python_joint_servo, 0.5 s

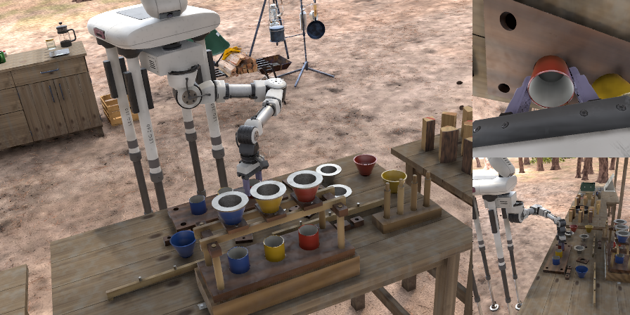R joints -73 82 101 130 -77 -86 -75, 595 46 49, -1 -1 -100, 31 -95 0, 58. Torso joints 660. Base. Camera 2022 -779 1010, -79 43 -45, 52 84 -12
arm.servo_j([-1.281, 1.438, 1.771, 2.262, -1.351, -1.501, -1.313])
arm.gripper.move(0.058)
torso.move(0.660)
base.move(0.000, 0.000, 0.000)

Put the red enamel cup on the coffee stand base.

arm.servo_j([-1.281, 1.435, 1.775, 2.262, -1.346, -1.500, -1.314])
arm.gripper.move(0.076)
